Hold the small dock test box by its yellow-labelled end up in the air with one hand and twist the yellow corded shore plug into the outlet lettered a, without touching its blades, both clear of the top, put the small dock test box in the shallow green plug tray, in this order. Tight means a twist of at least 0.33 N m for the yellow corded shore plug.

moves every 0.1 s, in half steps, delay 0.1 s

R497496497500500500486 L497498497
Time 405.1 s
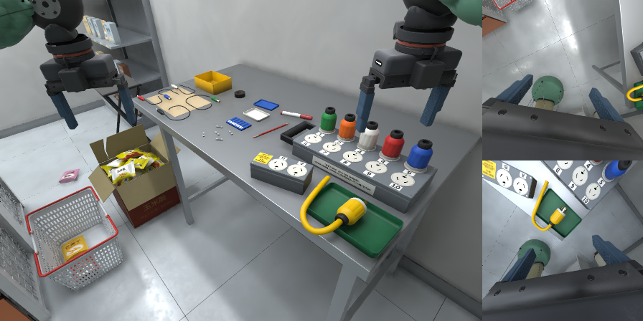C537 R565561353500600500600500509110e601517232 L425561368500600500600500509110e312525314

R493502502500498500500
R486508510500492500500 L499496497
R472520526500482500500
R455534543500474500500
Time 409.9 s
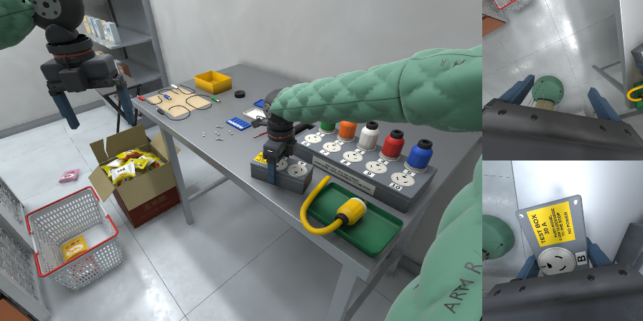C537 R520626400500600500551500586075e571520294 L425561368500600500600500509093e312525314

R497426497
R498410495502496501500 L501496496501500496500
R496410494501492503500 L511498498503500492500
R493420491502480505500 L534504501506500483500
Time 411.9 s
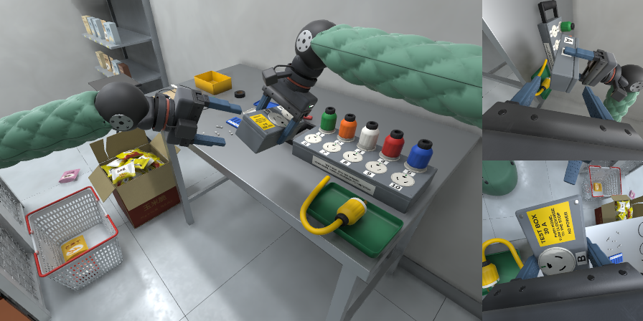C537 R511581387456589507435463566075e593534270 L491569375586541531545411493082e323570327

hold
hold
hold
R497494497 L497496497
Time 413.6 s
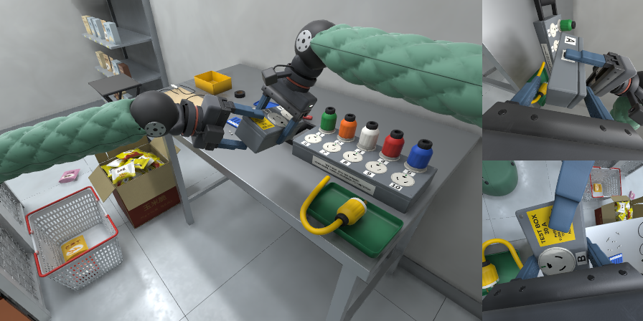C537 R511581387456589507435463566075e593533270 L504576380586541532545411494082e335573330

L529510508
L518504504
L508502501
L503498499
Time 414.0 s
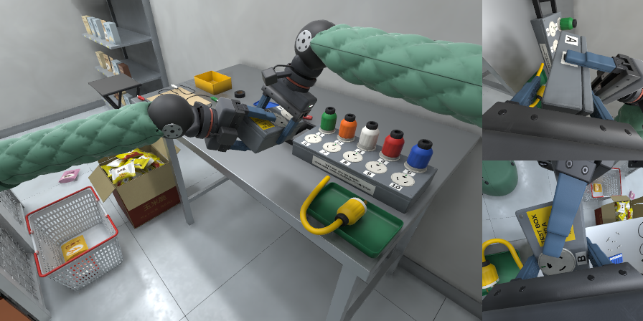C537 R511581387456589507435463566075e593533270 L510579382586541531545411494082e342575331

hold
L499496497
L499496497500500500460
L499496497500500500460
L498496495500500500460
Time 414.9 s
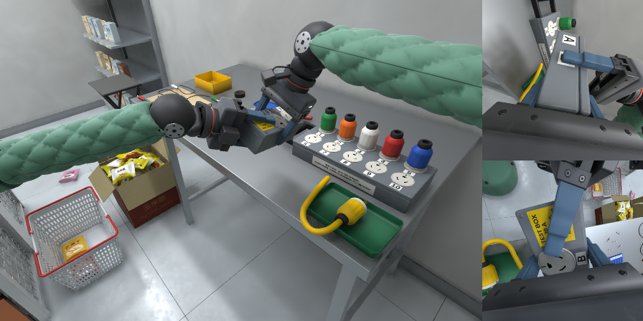C537 R510582387456589507435463566075e593533270 L510578382586540531544411493062e342575331

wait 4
R501490498500500500523
R501490496
R501488496
R501490496 L497494497
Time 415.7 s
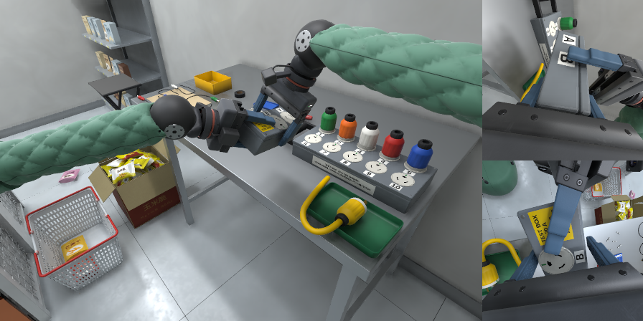C537 R511581387456590507435463566097e593533270 L510579382586541531545411494062e342575331

hold
R499492496
R503484497
R510472495
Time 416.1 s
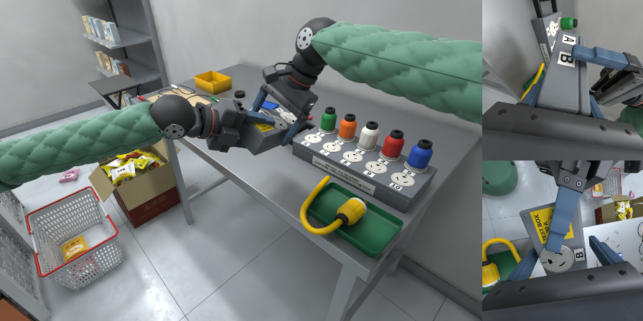C537 R511580387456590507435463566098e593533270 L510579382586541531545411494062e342575331

R522452493
R531432492
R538416490
R543410488501500498500
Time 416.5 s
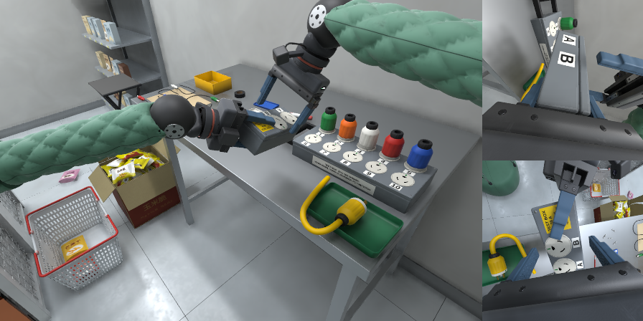C537 R517569386456589507435463566098e594531268 L510579382586541531545411494062e342575331

R547430481503502491500
R548464472506504483500
R552510461513506471500
R555550452516510461470
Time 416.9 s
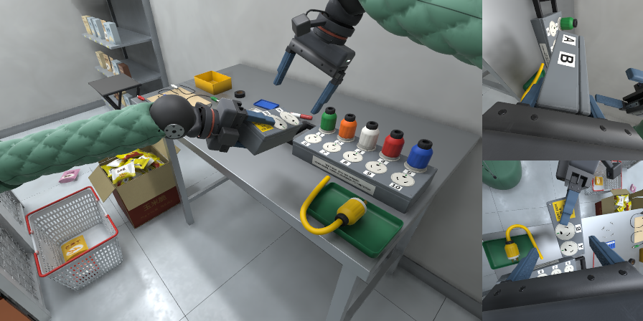C537 R527558382464593511434466567098e596529262 L510579382586541531545411494062e342575331

R555574445519512454500e533546454
R556580443519512452500e516530480 Le508498501
R557586442520514450500e530558458
R556580439520514450500e529568459
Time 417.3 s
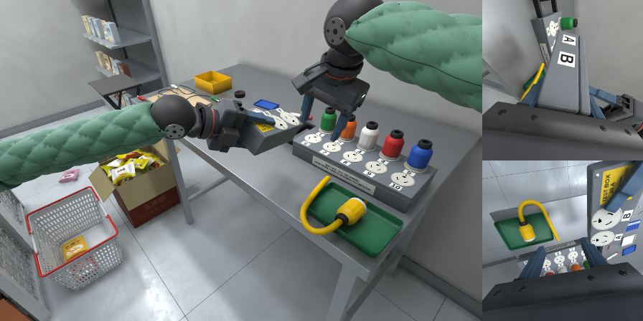C537 R539574372497597525430480569068e603537250 L510579382586541531545411494062e342575331

R557584440520514450500e526574463 L497498497
R554578443517512451500e520562467
R546580448515510457500e516560472
R538578458513508464500e512552479
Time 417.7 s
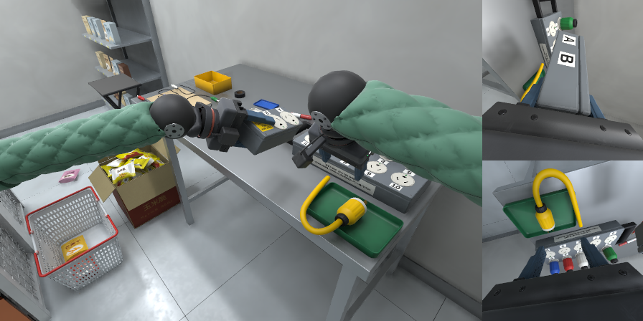C537 R551592360532587537432494573068e610553240 L510579382586541531545411494062e342574331

R525576473509506475500e505534491
R512568485505504487500
R503552491
R499530496
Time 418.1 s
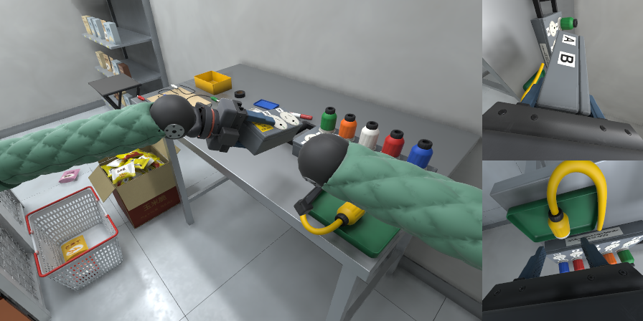C537 R556608355546579541435500576068e612562236 L510579382586541531545411494062e342574331

R497512497
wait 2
R499496497
hold
R499500497
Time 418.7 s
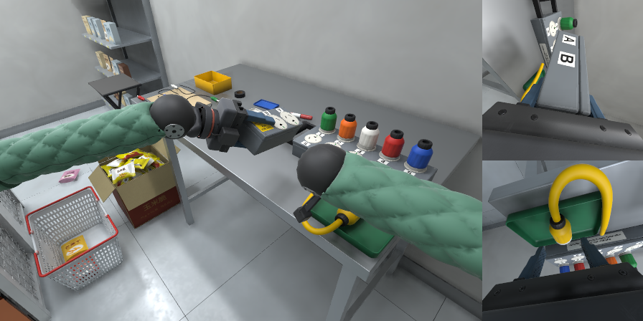C537 R556611355546579541434500576068e612563236 L510579382586541531545411494062e342574331

R500506500501500498500
R501516503
R503524503
R505532504501502498500
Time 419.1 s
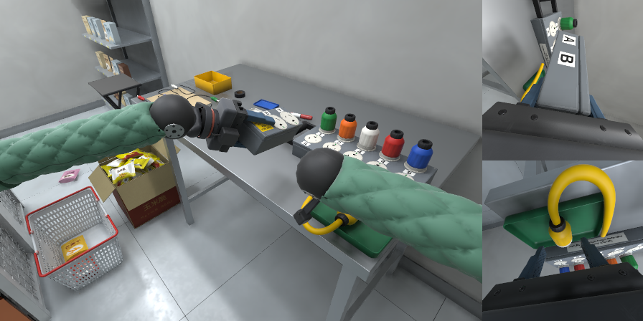C537 R557614356547578541435500576068e612563236 L510579382586541531545411494062e342574331

R506536506
R508536507
R509532505
R507526505
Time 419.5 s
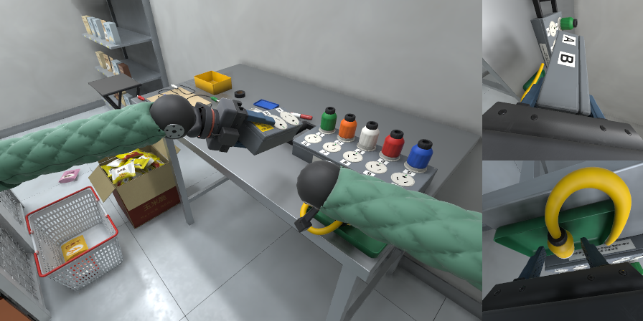C537 R558622357548578540435500576068e611562238 L510579382586541531545411494062e342574331

R505518504
R502512501
R501504498500500500460
R499500497500500500460
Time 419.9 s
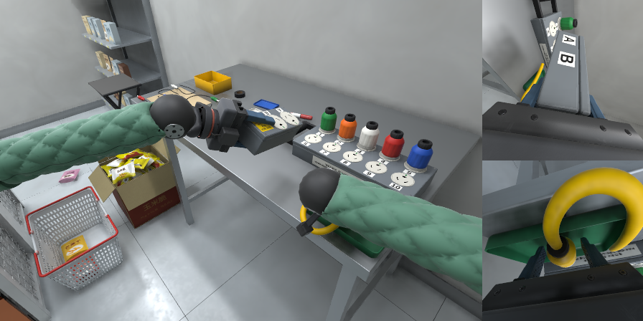C537 R560627358548578540435500576068e611562239 L510579382586541531545411494062e342574331

R499496497500500500460
R499496497500498500460
R499496497500500500490
R499496497502500501490
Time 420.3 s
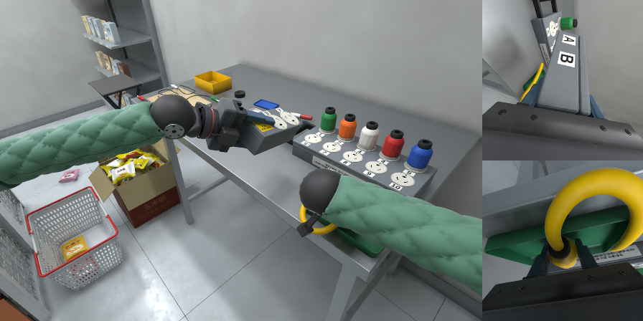C537 R560627359548578541435500576047e611562239 L510579382586541531545411494062e342574331

R499494497500500500490
R499484497
R499468497
R497444497e498496506
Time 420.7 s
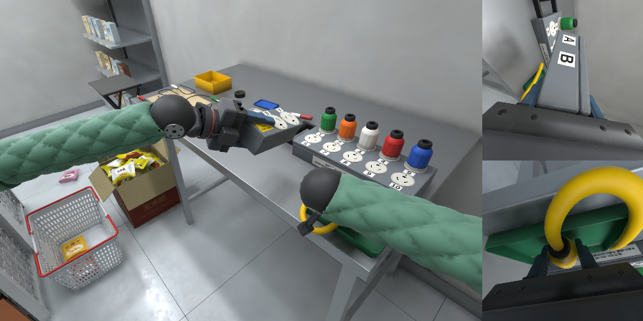C537 R560625359548578540435500576047e611562238 L510579382586541531545411494062e342574331

R497422497
R499406497
R499396497
R499396497
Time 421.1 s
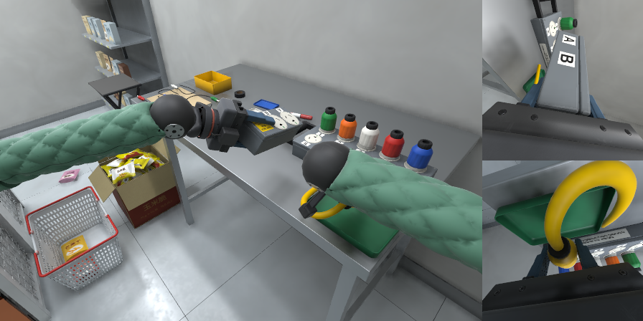C537 R560610358548578540435500576047e612562237 L510579382586541531545411494062e342574331

R498396499502502501500
R494402504504506506500 L500492494500498500500
R489410513510514514500 L503490492498494499500
R484422526517530529500e488456528 L507488487494490498500
